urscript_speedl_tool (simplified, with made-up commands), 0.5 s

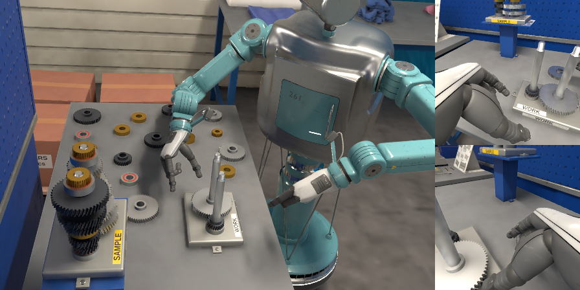R -13 798 981, 44 77 -47, -73 0 -69, 55, tips 15 -2 125, 15 93 127, 6 44 74. L 231 733 863, -47 77 44, 67 -1 74, 43, tips 15 -6 126, 16 -85 126, 6 -44 72. Base. Camera 879, 5 57 82, 100 -10 0

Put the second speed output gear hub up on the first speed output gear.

right: speedl(in_tool([-0.001, 0.000, 0.001, 0.00, 0.00, 0.00]), a=5)
right: rq_move(106)
right: set_thumb([0.000, -0.002, 0.000])
right: set_index([0.000, 0.000, 0.000])
right: set_middle([0.000, 0.000, 0.002])
left: speedl(in_tool([-0.012, 0.005, 0.010, -0.04, 0.00, 0.09]), a=5)
left: rq_move(104)
left: set_thumb([0.000, 0.000, 0.000])
left: set_index([0.000, 0.000, 0.000])
left: set_middle([0.000, 0.000, 0.000])
set_base([0.000, 0.000, 0.000])
